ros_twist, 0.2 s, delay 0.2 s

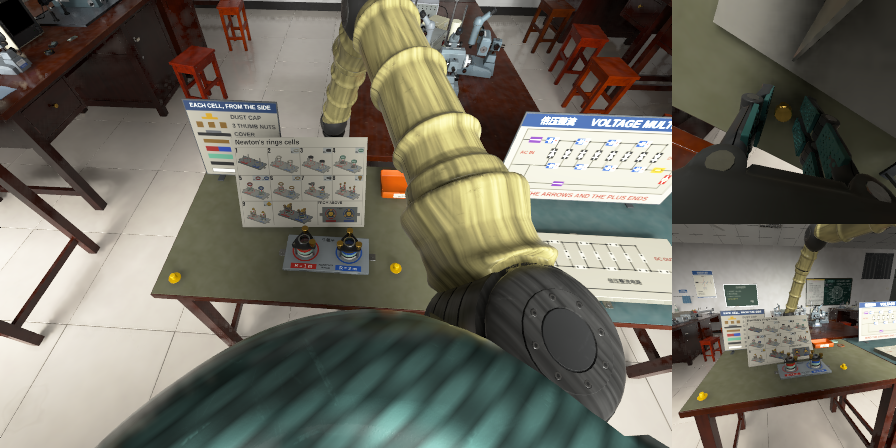R 776 -558 15, -1 1 -100, 40 92 0, 36. Base. Head -38 54. Camera 108 -46 834, 47 -36 -81, -62 -79 0

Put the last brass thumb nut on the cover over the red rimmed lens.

twist: {linear: {x: 0.003, y: 0.001, z: 0.000}, angular: {x: 0.00, y: 0.00, z: 0.00}}
gripper: {position: 0.002}
cmd_vel: {linear: {x: 0.000, y: 0.000}, angular: {z: 0.00}}
head: {pan: 0.00, tilt: 0.00}
